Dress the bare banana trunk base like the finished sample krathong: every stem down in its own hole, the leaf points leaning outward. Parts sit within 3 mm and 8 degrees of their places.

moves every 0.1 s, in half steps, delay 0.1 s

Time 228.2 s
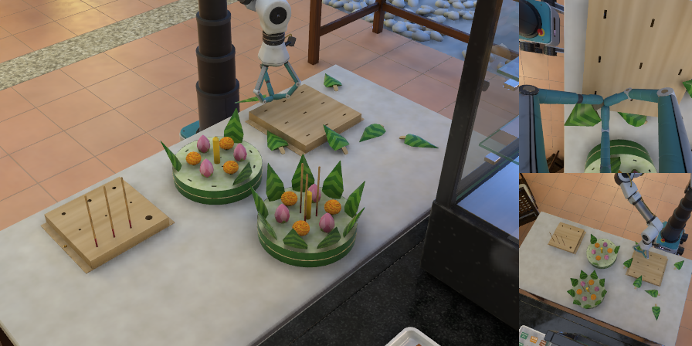C538 R510749646500600500521500402004t500489667i503502666m491505667e428635647

R497524491500586500500
R498542493500566500500
R501554496500540500500
R500554500
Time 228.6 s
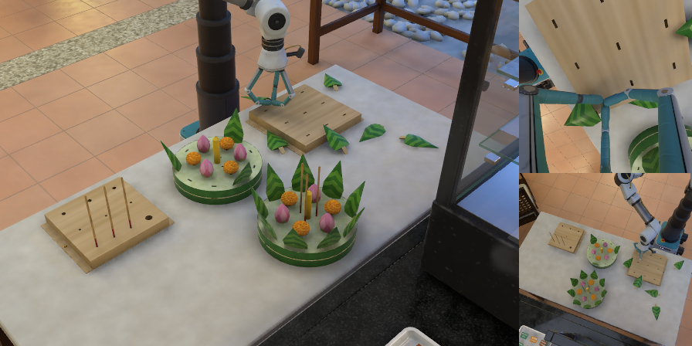C538 R510754644500600501473501404004t500489667i503502666m491505667e429639647

R499536502498506499500i499499500m502500500
hold
Rm501499500
Rm501498500
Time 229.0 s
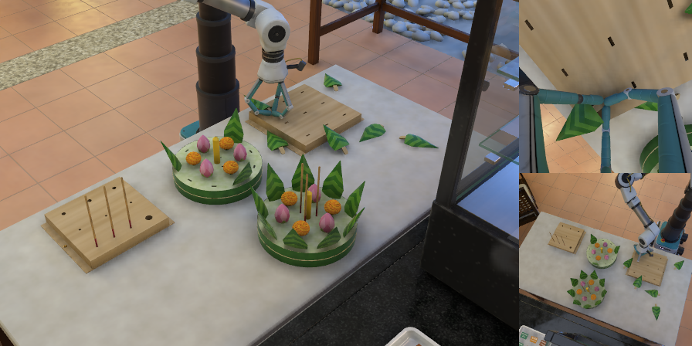C538 R510760643500600500468500405003t500490666i503502667m492506667e430642647

hold
Rt500501499
Rt500501500m500499500
Rt500499500i501500500m499500500
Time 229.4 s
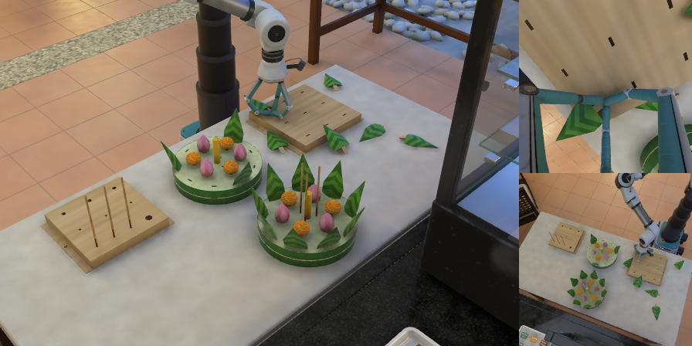C538 R510760643500600500468500405003t500489666i503502667m492506667e430642647

Rt500498500i501501500m499501500
Rt500497500i502502500m498501500
Rt500497501i503502500m498501500
Rt500494501i507504500m495503500
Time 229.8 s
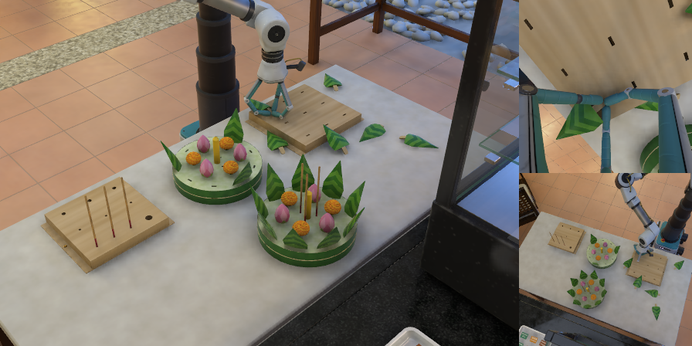C538 R510760643500600500468500405007t500487666i505503667m490507667e430642647

Ri510505500m496502500
Rt500498501
hold
Rm499499500
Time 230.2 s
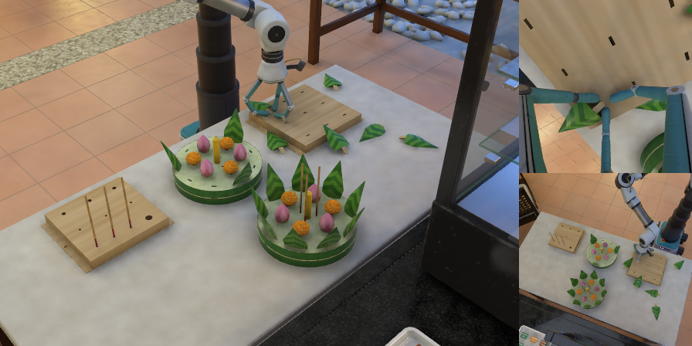C538 R510760643500600500468500405021t500483667i515508667m486509667e430642647

hold
hold
R507472496500498500500t500494500i505503500m495503500
R511446491499492498500t500491500i508505500m492505500e492474498
R502426501490472491500e463462497
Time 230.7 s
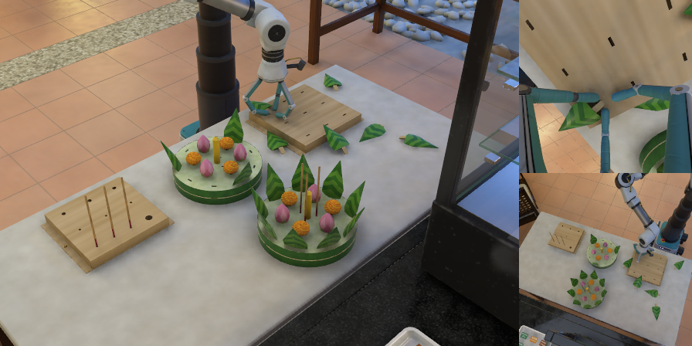C538 R511757643501600500469500405032t500477667i520511667m481511667e429640647

R485424516481448486500e429462499
R469436534472428481500t500499500e403470504
R462448541467418479500e395484510
R461462545462414482500
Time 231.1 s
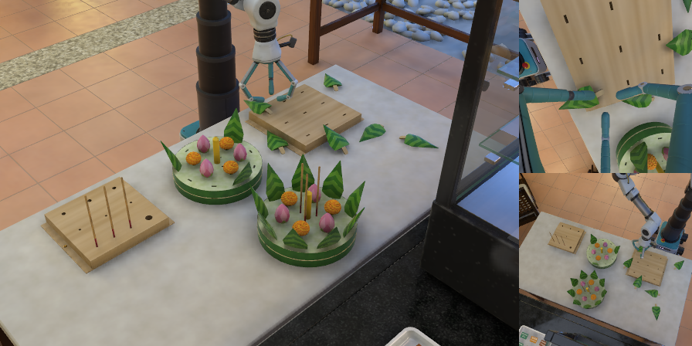C538 R508745645513598488506487401040t500474667i523513667m477513667e416634647

R464472543457414485500e399524522
R478482525453416490500e414532522
R493490504448416492500e424540523
R506498479445418496500e445540521
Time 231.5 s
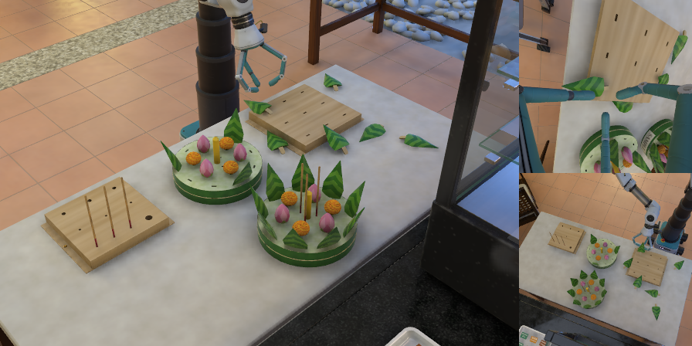C538 R504741649530591473551461423040t500474667i523513667m477513667e401639650

R512506468440420498500e450540520
R506516468435424501500e453548523
R496528478432426504500
R480540496429430506500e451556531
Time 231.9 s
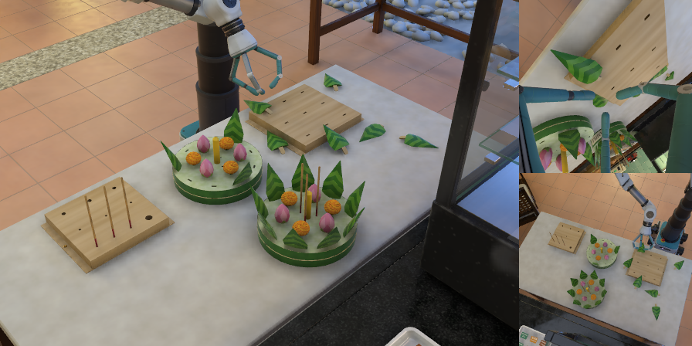C538 R506743642546579459576441473040t500474667i523513667m477513667e394647654

R465548519431438508500e453554532
R447548557441450507500e452550533
R437542590452462506500e453552538
R436540608460472507500
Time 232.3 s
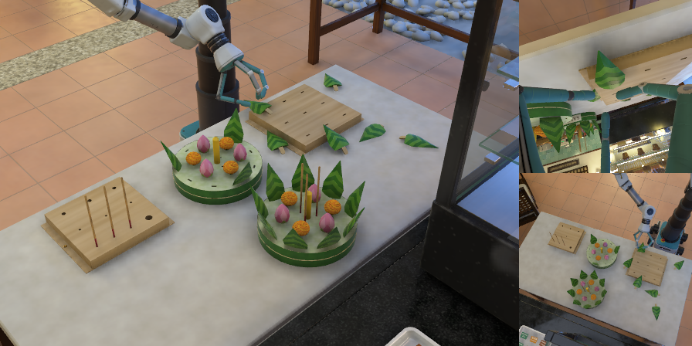C538 R499751648558565450580444521040t500474667i523513667m477513667e386656659

R445538605465476506500
R473534567472482504500
R501526523480486502500
R513516498
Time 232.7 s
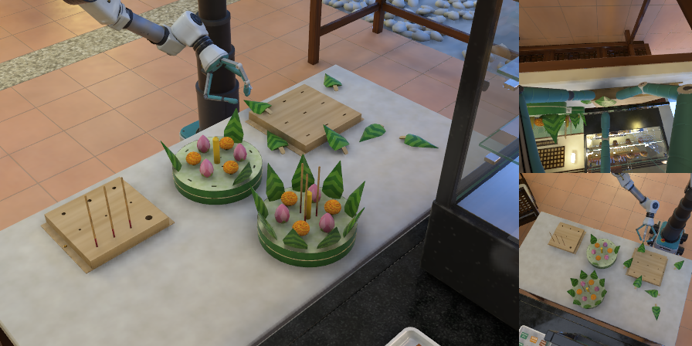C538 R493757661562557446578452540040t500474667i523513667m477513667e386664662

hold
hold
hold
R509498492502498499500
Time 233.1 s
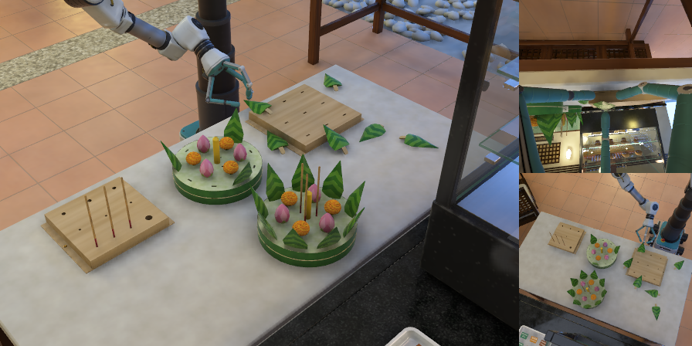C538 R494758660563556446578453542040t500474667i523513667m477513667e386665662

R518498481504496495500
R528498469504496495500
R533500466503498497500
R532500470
